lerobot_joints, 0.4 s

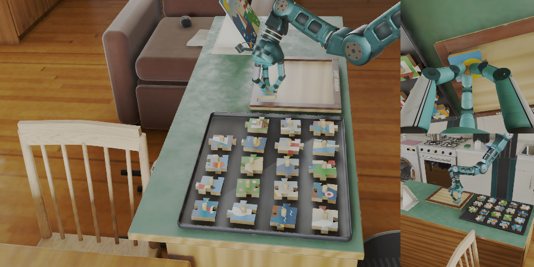R joints 47 36 70 40 -97 106, 473 -315 58, 0 0 -100, -81 -58 0, 8, tips 0 -12 152, 11 6 152, -10 6 152. Torso joints 674. Base. Camera 618 1096 879, 5 -82 -57, -100 0 -7
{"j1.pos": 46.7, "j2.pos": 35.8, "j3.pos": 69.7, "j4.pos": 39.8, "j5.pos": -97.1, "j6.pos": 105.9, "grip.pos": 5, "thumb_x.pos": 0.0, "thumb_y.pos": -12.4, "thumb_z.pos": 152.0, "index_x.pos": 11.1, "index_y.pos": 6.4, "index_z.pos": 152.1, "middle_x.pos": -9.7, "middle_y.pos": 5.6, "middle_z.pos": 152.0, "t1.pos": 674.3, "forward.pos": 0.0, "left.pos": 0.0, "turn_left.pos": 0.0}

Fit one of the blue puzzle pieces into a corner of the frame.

{"j1.pos": 46.7, "j2.pos": 35.7, "j3.pos": 67.9, "j4.pos": 39.8, "j5.pos": -95.9, "j6.pos": 104.4, "grip.pos": 0, "thumb_x.pos": 0.0, "thumb_y.pos": -7.3, "thumb_z.pos": 149.8, "index_x.pos": 5.0, "index_y.pos": 2.4, "index_z.pos": 149.0, "middle_x.pos": -3.7, "middle_y.pos": 1.6, "middle_z.pos": 148.8, "t1.pos": 674.3, "forward.pos": 0.0, "left.pos": 0.0, "turn_left.pos": 0.0}
